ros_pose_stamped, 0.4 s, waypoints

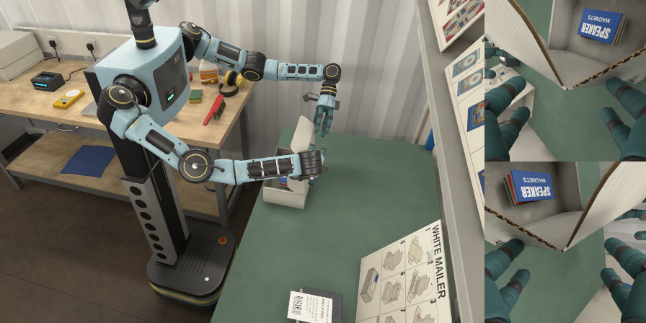R 599 -25 1069, -2 73 -69, 18 68 71, 80, tips 19 -49 131, 19 47 131, -19 47 131, -19 -47 131. L 601 169 1069, -4 -72 -69, -17 68 -71, 79, tips 18 48 131, 19 -47 131, -19 -47 131, -19 47 131. Base. Camera 660 -866 1846, -26 69 -67, 95 29 -6
right_pose: {position: {x: 0.5986, y: -0.0248, z: 1.0692}, orientation: {x: -0.081, y: -0.915, z: -0.392, w: 0.046}}
right_gripper: {position: 0.0796}
right_thumb: {thumb_x: 0.0186, thumb_y: -0.0486, thumb_z: 0.1310}
right_index: {index_x: 0.0186, index_y: 0.0472, index_z: 0.1310}
right_middle: {middle_x: -0.0186, middle_y: 0.0475, middle_z: 0.1314}
right_ring: {ring_x: -0.0186, ring_y: -0.0474, ring_z: 0.1311}
left_pose: {position: {x: 0.6010, y: 0.1689, z: 1.0692}, orientation: {x: 0.069, y: -0.916, z: 0.392, w: 0.051}}
left_gripper: {position: 0.0793}
left_thumb: {thumb_x: 0.0184, thumb_y: 0.0483, thumb_z: 0.1310}
left_index: {index_x: 0.0186, index_y: -0.0472, index_z: 0.1313}
left_middle: {middle_x: -0.0186, middle_y: -0.0472, middle_z: 0.1313}
left_ring: {ring_x: -0.0186, ring_y: 0.0474, ring_z: 0.1314}
base: {forward: 0.0000, left: 0.0000, turn_left: 0.000}

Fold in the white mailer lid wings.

right_pose: {position: {x: 0.5680, y: -0.0122, z: 1.0691}, orientation: {x: -0.041, y: -0.918, z: -0.389, w: -0.056}}
right_gripper: {position: 0.0789}
right_thumb: {thumb_x: 0.0187, thumb_y: -0.0472, thumb_z: 0.1312}
right_index: {index_x: 0.0186, index_y: 0.0479, index_z: 0.1309}
right_middle: {middle_x: -0.0186, middle_y: 0.0479, middle_z: 0.1314}
right_ring: {ring_x: -0.0186, ring_y: -0.0478, ring_z: 0.1311}
left_pose: {position: {x: 0.5705, y: 0.1570, z: 1.0687}, orientation: {x: 0.026, y: -0.920, z: 0.388, w: -0.049}}
left_gripper: {position: 0.0786}
left_thumb: {thumb_x: 0.0184, thumb_y: 0.0472, thumb_z: 0.1311}
left_index: {index_x: 0.0186, index_y: -0.0479, index_z: 0.1312}
left_middle: {middle_x: -0.0186, middle_y: -0.0479, middle_z: 0.1312}
left_ring: {ring_x: -0.0186, ring_y: 0.0478, ring_z: 0.1314}
